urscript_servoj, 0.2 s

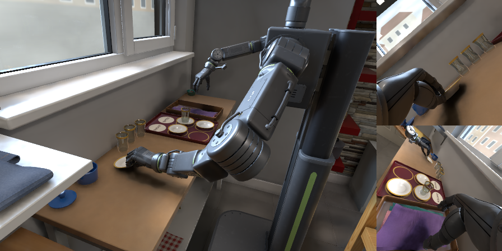R joints 76 85 -93 110 108 -44 -43, 436 -332 152, 0 0 -100, 57 82 0, 70, tips 13 -2 105, 20 80 106, 6 81 105, -8 34 55, -18 33 50. L joints 20 66 -70 103 -66 -41 131, 493 294 34, 65 -9 -75, -74 10 -66, 0, tips 12 -34 104, 17 -46 105, 3 -47 104, -10 -45 101, -23 -45 92. Torso joints 745. Base. Camera 107 874 514, 28 -86 -43, -94 -34 5
servoj([1.3323, 1.4816, -1.6286, 1.9122, 1.8882, -0.7659, -0.7480]) # right
rq_move(34) # right
set_thumb([0.013, -0.002, 0.105]) # right
set_index([0.020, 0.080, 0.106]) # right
set_middle([0.006, 0.081, 0.105]) # right
set_ring([-0.008, 0.034, 0.055]) # right
set_little([-0.018, 0.033, 0.050]) # right
servoj([0.3554, 1.1480, -1.2187, 1.8015, -1.1484, -0.7237, 2.2860]) # left
rq_move(254) # left
set_thumb([0.012, -0.034, 0.104]) # left
set_index([0.017, -0.046, 0.105]) # left
set_middle([0.003, -0.047, 0.104]) # left
set_ring([-0.010, -0.045, 0.101]) # left
set_little([-0.023, -0.045, 0.092]) # left
set_torso([0.745])
set_base([0.000, 0.000, 0.0000])

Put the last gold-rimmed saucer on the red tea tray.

servoj([1.3310, 1.4806, -1.6295, 1.9109, 1.8884, -0.7640, -0.7493]) # right
rq_move(35) # right
set_middle([0.006, 0.080, 0.105]) # right
servoj([0.3731, 1.1540, -1.2375, 1.7772, -1.1841, -0.6661, 2.3251]) # left
rq_move(255) # left
set_thumb([0.013, -0.039, 0.102]) # left
set_index([0.018, -0.042, 0.103]) # left
set_middle([0.003, -0.046, 0.103]) # left
set_base([0.000, 0.000, 0.0002])
